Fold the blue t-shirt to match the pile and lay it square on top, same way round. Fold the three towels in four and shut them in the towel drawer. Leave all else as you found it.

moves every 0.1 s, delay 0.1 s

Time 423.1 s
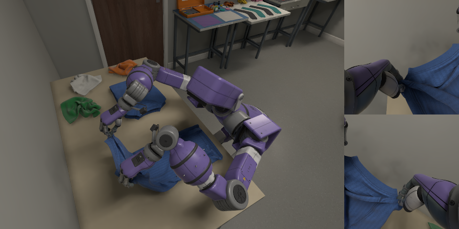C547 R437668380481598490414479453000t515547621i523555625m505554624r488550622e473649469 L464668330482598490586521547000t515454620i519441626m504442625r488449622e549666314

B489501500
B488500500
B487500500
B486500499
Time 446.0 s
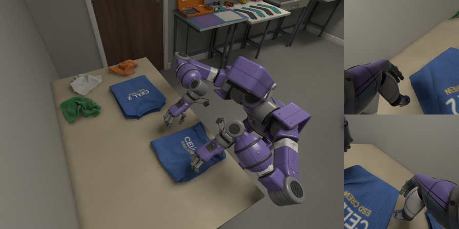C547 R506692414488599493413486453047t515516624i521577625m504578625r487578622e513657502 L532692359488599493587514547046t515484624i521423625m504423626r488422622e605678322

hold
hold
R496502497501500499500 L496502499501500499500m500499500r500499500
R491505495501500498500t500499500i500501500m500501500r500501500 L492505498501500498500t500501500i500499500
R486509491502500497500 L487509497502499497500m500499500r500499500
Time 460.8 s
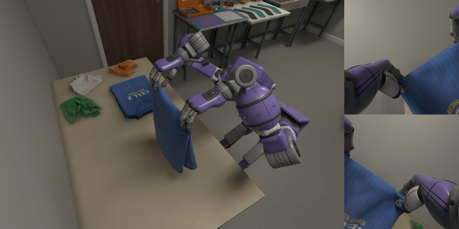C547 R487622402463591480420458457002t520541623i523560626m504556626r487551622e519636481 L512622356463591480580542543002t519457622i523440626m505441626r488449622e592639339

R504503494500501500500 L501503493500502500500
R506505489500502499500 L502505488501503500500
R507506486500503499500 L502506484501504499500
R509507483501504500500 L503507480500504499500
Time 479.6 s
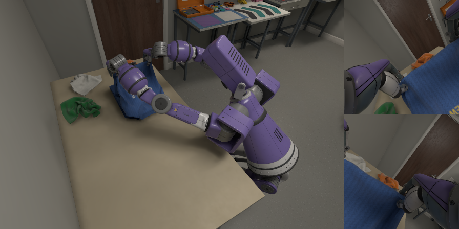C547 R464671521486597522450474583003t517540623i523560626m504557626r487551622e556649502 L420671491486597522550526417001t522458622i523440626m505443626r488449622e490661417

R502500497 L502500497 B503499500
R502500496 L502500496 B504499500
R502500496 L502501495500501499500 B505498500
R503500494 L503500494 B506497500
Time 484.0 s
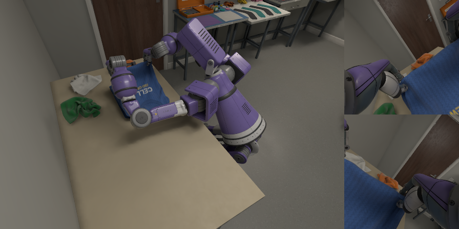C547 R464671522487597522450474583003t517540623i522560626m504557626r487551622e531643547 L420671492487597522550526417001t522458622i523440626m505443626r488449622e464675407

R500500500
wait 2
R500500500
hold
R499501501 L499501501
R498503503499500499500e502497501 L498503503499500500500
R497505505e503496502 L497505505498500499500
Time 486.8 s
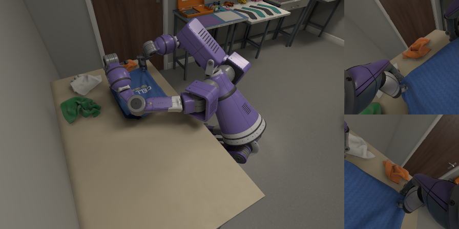C547 R453694539501600499448502585003t517540623i522559626m504557626r487551622e531653555 L409694509501600498552498414001t522458622i523440626m505443625r488449622e457678433

R495513509495500497500 L495513509495500498500
R495513509495500497500 L495513508495500497500
R495513509495500497500 L495513509495500497500
R495513508495500497500 L495513509494500497500
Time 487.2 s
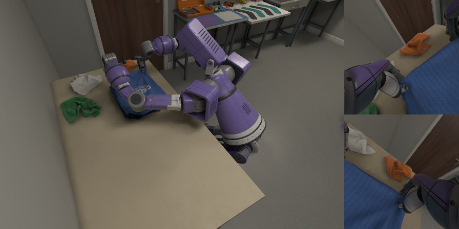C547 R451699542505599491448510585003t517540623i522559626m504557626r487551622e531656556 L407699512505599491551490415001t522458623i523440626m505443625r488449622e457677441

R495513508495501497500 L495513508494500497500
R495511507495501497500 L495511507495500497500
R496510506496500498500 L496510506496500498500
R497508504497500499500 L497508505
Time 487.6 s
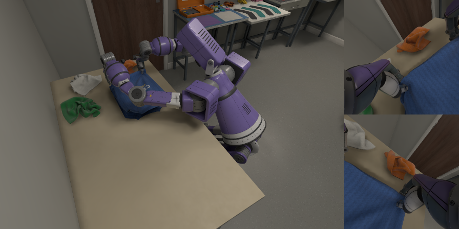C547 R449704545510598484450519584003t517540623i522559626m504557626r487551622e529660555 L406704515510598484550481416001t522458623i523441626m505443625r488449622e457676449

R499505504498500499500 L498506503498500499500
hold
R499501501 Li497525489
Lr500501500
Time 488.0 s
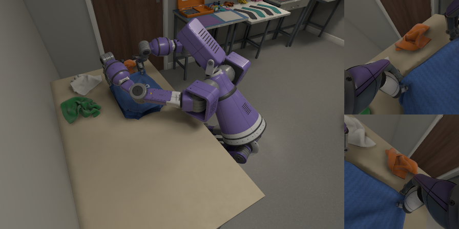C547 R449707546511597481450522583003t517540623i522559626m504557626r487551622e529662555 L405707516512597481550477416001t522458623i523441626m505443625r488449622e458675454

Lt499468482
R500500500
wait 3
L499500501
R499499500 L498499501
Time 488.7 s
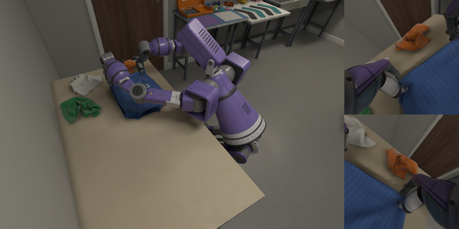C547 R449707546511598481450522583003t517540623i522559626m504557626r487551622e529662555 L405707516511597481550477416001t521458623i520441626m505444625r488450622e458676453

R499498500 L497498502m500512495
R499498499 L497498502
R499499499 L497498503
L497499504t499467482i499526488m500512494
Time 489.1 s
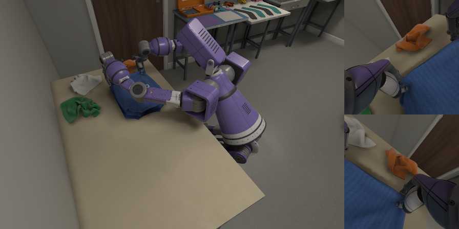C547 R448706546511598481450522584003t517540623i522559626m504557626r487551622e528661555 L404706517512597480550477416001t521459623i520441626m505445625r488450622e458674455

R499500500 L496500504
R499501500 L497501504
R499502500 L498502504t499466481r500501500
L499502503
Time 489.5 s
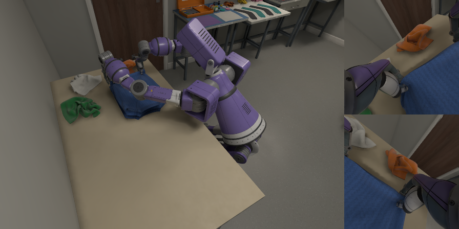C547 R448706546511598481450522584003t517540623i522559626m504557626r487551622e528661554 L403706518512597480550477416001t522459623i522441626m504445626r488450622e459673458

hold
R500501500
Li497526488
hold
hold
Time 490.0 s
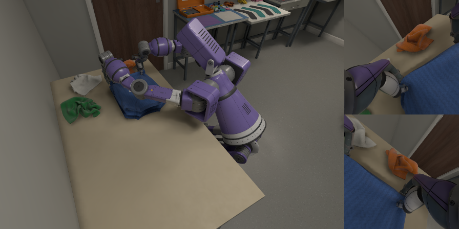C547 R448707546511598481450522583003t517540623i522559626m504557626r487551622e528662554 L402706519511597480550477416001t522459623i522441626m504445626r488451622e459673459

L499500500
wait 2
R499500501
Rt502530485i498477490m500489494r501500500 L499500501t499470485i500523490m501510495r500499500
R499500501t500515494i498487495m500494497r500503500 L499500502t496485494i500513495m500504497r500495500
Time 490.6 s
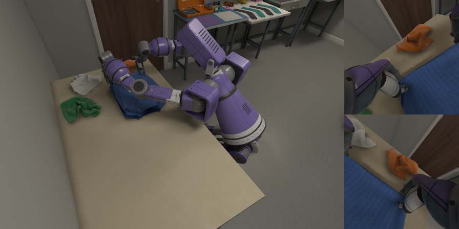C547 R448707546511598481450522584003t517540623i522559626m504557626r487551622e528662554 L402706519511597480550477416001t521459623i520441626m504445626r488451622e459673459

R499500502t499499500i501497498m500501499r500507500 L498500502t495501500i502503499m500499499r500492500
R498500503t499493501i503501499m501504500r500508499 L498500502t495507501i504498500m500494500r500492500
R498500503t499495501i501500499m501502500r500506500 L498500503t494505500i502501499m500497500
R498500503t499492501i501505500m500506500r500507500 L498500503t495509500i502495499m500493500r500492500
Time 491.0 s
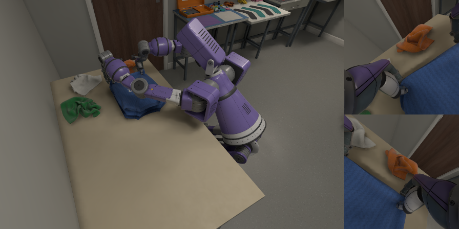C547 R447706547511598481450522584008t516536624i521559625m504559625r487557621e528662554 L402706520512597480550477416007t518464624i520441626m504442625r488443622e460672461

R498500503t499495500i500503500m500503500r500504500 L498500503t497504500i501498499m500498500r500497500
R498499503t500491500i500506501m500506500r500507500 L498500503501500501500t498509499i500493500m500494500r500493500
R498499503501500501500t500499500i499502500m500502500r500502500 L498499503502500501500t501502500i499497500m500498500r500497500
R498498503502500501500t500496500i500506500m500506500r500506500 L498498502503500501500t501505500i499493500m500493500r500492500
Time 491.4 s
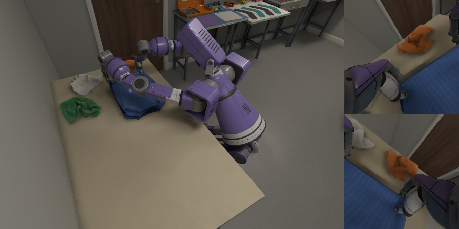C547 R446706548511597481450522583021t515528625i521564625m504564625r487564621e527662553 L401706521511598481550478416020t513472624i522437625m504437625r488437622e460671463

R498498503503500501500t501500500i500502500m500502500r500502500 L499498503503500501500t502501500i500497500m500497500r500496500
R499497502503500502500t500494500i500507500m500507500r500507500 L499497502503499502500t501506500i500493500m500493500r500493500
R499495502503500502500t500499500i500501500m500501500r500502500 L499495502503500502500t501502500i500498500m500498500r500498500
R500489501506500503500t500494500i500506500m500506500r500506500 L499489500505500503500t500506500i500494500m500494500r500494500
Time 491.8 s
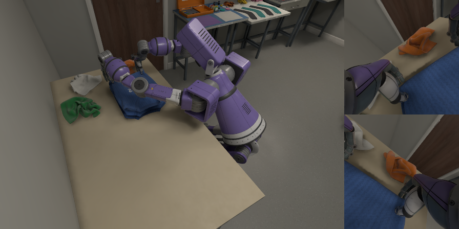C547 R446706549510598484449519584028t515525625i521568626m504568625r487569621e528661553 L400705522510598484551482416029t515475624i521431625m504431625r488430622e460672461

R501482499508500505500t500499500i500501500m500501500r500501500 L499482498508500505500t500502500i500498500m500498500r500498500
R503475498509500506500t500494500i500506500m500506500r500506500 L500476496509500506500t500505500i500495500m500495500r500495500e495501473
R503472498508500505500t500499500i500501500m500501500r500501500 L500473496509499505500t500502500i500498500m500498500r500498500
R504471498508498505500t500494500i500506500m500506500r500506500 L499472495509497505500t500505500i500495500m500495500r500495500
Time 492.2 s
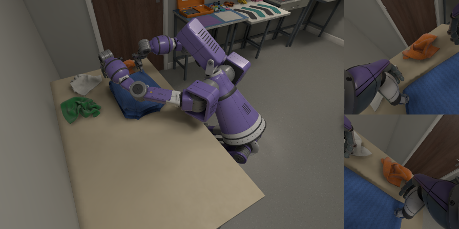C547 R446699550503600494448507585038t515520625i521574626m504574626r487574622e529657554 L400698522503600494552494415040t515481624i521425625m504425625r487425622e458673454

R504471497509494506500t500498500i500501500m500501500r500501500 L498471493509495506500t500502500i500498500m500498500r500498500
R506471496509492506500t500494500i500505500m500505500r500505500 L498471491509493506500t500505500i500496500m500496500r500496500
R507472496508492506500t500498500i500501500m500501500r500501500 L498472491509492506500t500502500i500498500m500498500r500498500
R507476496507493505500t500495500i500504500m500504500r500504500 L498476490507492505500t500504500i500496500m500496500r500496500
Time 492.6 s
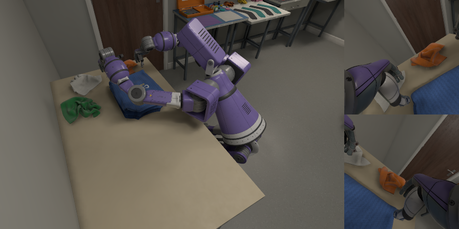C547 R447687549495600507443492582047t515516625i521578626m504578626r487579622e533650556 L399687520495600507557509418048t515485624i521421625m504421625r487421622e457673445

R506481497506494504500t500499500i500502500m500502500r500502500 L498481491506494504500t500502500i500498500m500498500r500498500
R505486497504495503500t500497500i500503500m500503500r500503500 L498486493504495503500t500503500i500498500m500498500r500498500
R504490498503497502500 L498490495503497502500
R502495499501498501500
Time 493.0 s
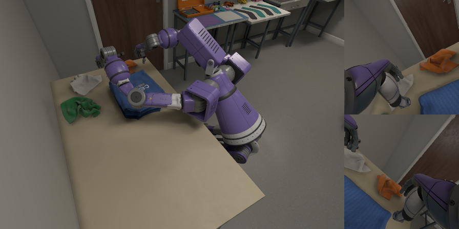C547 R449679548488598514437482576054t515513625i521581626m504581626r487582622e537645559 L398679517488598514563519425055t515488624i521418625m504418625r487418622e457672439

hold
R500500500 L500500500
hold
hold
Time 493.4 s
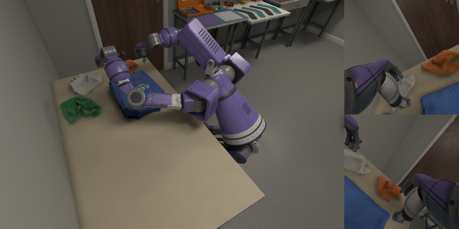C547 R450677548487598515436480574056t514511625i521582626m504583626r487583622e538645560 L398677516487598516564521426057t515489624i521418625m504417625r487417622e457672439

B500499501
B501497502
B502494504
B503492506
B504490508
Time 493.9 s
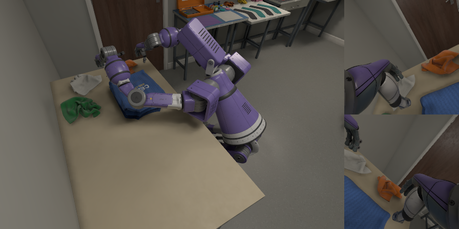C547 R450677548487598515435480574056t514511625i521582626m504583626r487583622e538645560 L398677516487598516564521426057t515490624i521418625m504417625r487417622e457672439

B505487509
B506485511
B506482513
B507480515
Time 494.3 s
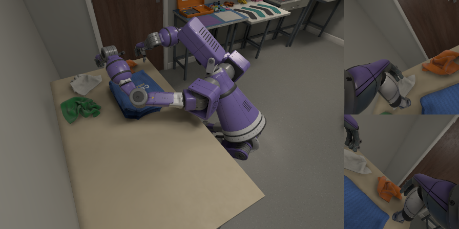C547 R449677549486598515434480572056t514511625i521582626m504583626r487583622e537645564 L398677516486598516566521428057t515490624i521418625m504417625r487417622e460672441

B508479516
B509477518
B510475519
B510472520
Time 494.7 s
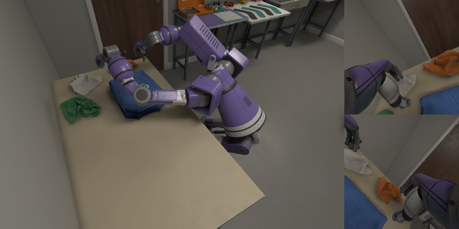C547 R448677552486598514430480569056t514511625i521582626m504583626r487583622e535645571 L398677517485598515570521431057t515490624i521418625m504417625r487417622e463672444

B511470521
B512469523
B512468524
B513467525
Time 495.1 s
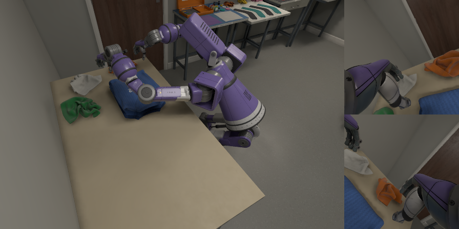C547 R447677556485598513426480564056t514511625i521582626m504583626r487583622e532645580 L399677518484598514574521436057t515490624i521418625m504417625r487417622e469672449

B513465526
B514463528
B514462528
B515461529
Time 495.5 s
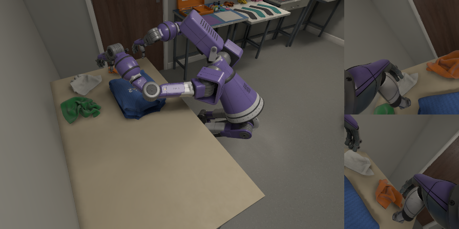C547 R445677560484598512422480559056t514511625i521582626m504583626r487583622e528645590 L400677518484598513578521441057t515490624i521418625m504417625r487417622e474672455

B516461529
B516460530
B516459531
B516458531
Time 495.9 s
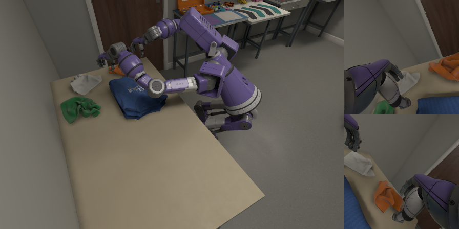C547 R442677564483598511417480552056t514511625i521582626m504583626r487583622e523645601 L401677519483598511583521448057t515490624i521418625m504417625r487417622e480672462

B517457532
B517457532
B517458532
B516458532
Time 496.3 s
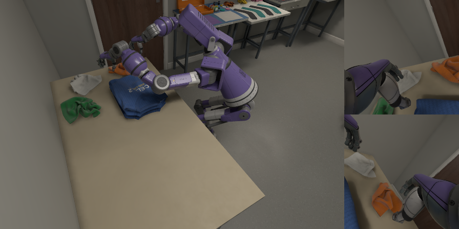C547 R439677568482598509413480545056t514511625i521582626m504583626r487583622e515645613 L402677520482598510587521455057t515490624i521418625m504417625r487417622e486672470

B516458532
B516457532
B516458530
B516459530
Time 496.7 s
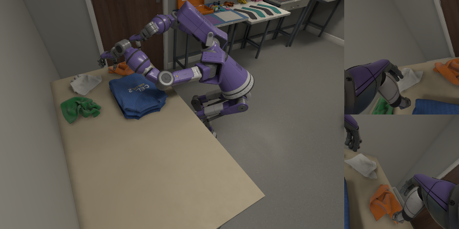C547 R435677573481598507409480536056t514511625i521582626m504583626r487583622e507645624 L403677521481598508591521464057t515490624i521418625m504417625r487417622e491672479

B516460530
B515461530
B515461529
B515462528
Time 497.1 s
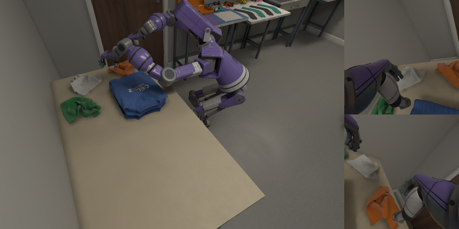C547 R431677576481598506406480529056t514511625i521582626m504583626r487583622e499645634 L403677522480598506593521471057t515490624i521418625m504417625r487417622e495672488

B514464527
B514464527
B513465526
B512467524
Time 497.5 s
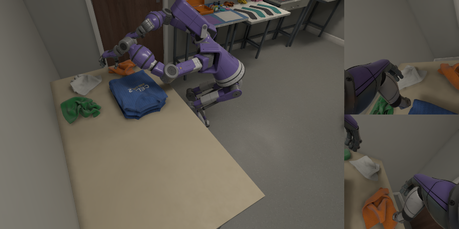C547 R427677580480598504404480520056t514511625i521582626m504583626r487583622e490645642 L404677523480598505596521479057t515490624i521418625m504417625r487417622e498672496

B512469523
B511471522
B511472521
B510474519
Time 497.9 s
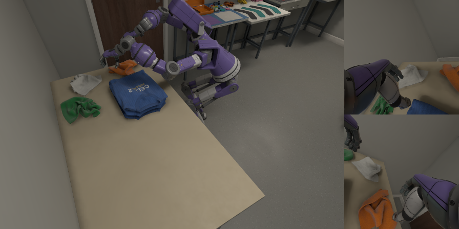C547 R423677582480598503403480514056t514511625i521582626m504583626r487583622e482645649 L404677524480598503597521486057t515490624i521418625m504417625r487417622e500672504

B509476518
B508479516
B507481514
B506483513
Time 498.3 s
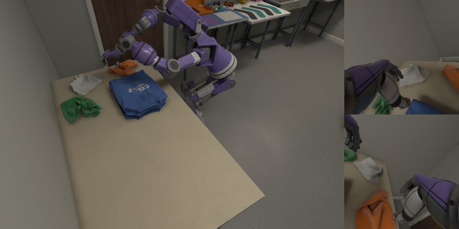C547 R420677584480598502402480509056t514511625i521582626m504583626r487583622e476645653 L404677525479598502597521491057t515490624i521418625m504417625r487417622e501672509

B505485511
B505487510
B504489508
B503492506
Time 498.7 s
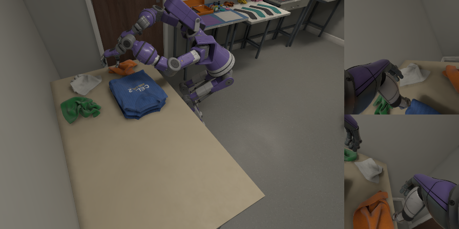C547 R419677585480598501402480506056t514511625i521582626m504583626r487583622e472645656 L404677525479598501598521494057t515490624i521418625m504417625r487417622e501672513

B502494504
hold
hold
hold
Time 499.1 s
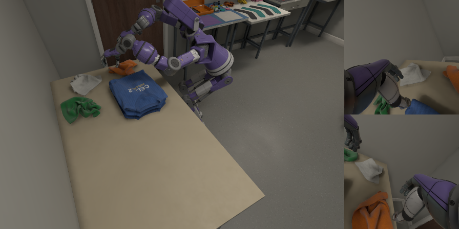C547 R418677585480598501402480505056t514511625i521582626m504583626r487583622e470645657 L404677525479598501598521495057t515490624i521418625m504417625r487417622e501672515

R501502504500498500500 L503501502
R501505510500496499500 L506502506500501499500t500499500
R501508517500493498500 L509503510500501498500
R502510522501491498500 L512504513500501498500i500501500m500501500r500501500
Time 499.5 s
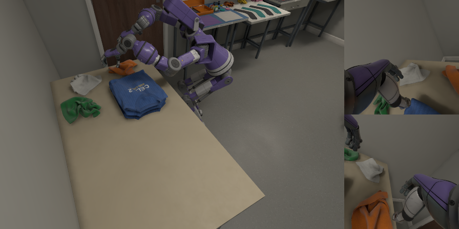C547 R418678587480598500402480502056t514511625i521582626m504583626r487583622e469645660 L406677526480598501598520495057t515489624i521418625m504417625r487417622e502673514

R503513528501488497500 L515505516500501497500
R503515532501486497500 L518506518500502497500t500499500
R503517536500485497500 L520506520500502496500
R503517536500485497500 L520506520500502496500r500501500
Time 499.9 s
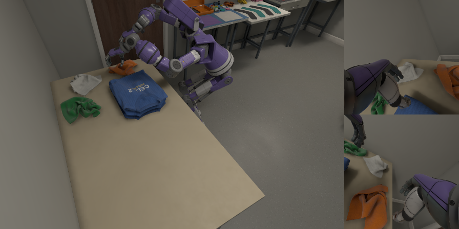C547 R419682595483599499402483489056t514511625i521582626m504583626r487583622e468649675 L411679531483598501598517494055t515489624i521418625m504418625r487418622e505674512

R503517535501484496500 L520506520500502496500t500499500i500501500m500501500
R503517534501485496500 L520506520500502496500m500501500
R503514530501487497500 L517505517500502497500t500495500i500503500m500502500
R502512525500490497500 L514504514500502497500t500499500i500501500m500501500
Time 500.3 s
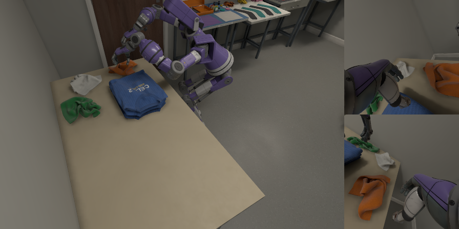C547 R421690612489599496407488465056t514511625i521582626m504583626r487583622e470655695 L420682541488599501599512490054t515488624i521419625m504419625r487418622e507676510

R502509518500492498500 L511504510
R501507513500494498500 L507503508500501498500i500499500
R500503507 L504501504
R500501503 L501500502
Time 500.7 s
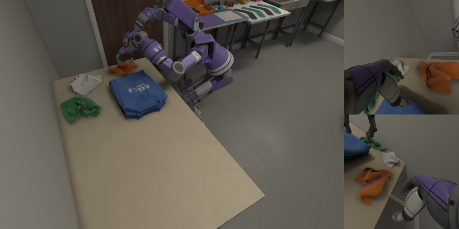C547 R422694620492600495412490454056t514511625i521582626m504583626r487583622e473660704 L425683545491600501599509489051t515486624i521420625m504420625r487418622e508677509

hold
R500500500
Li500501500r500501500
L501501504
L502503509500499500500r500502500
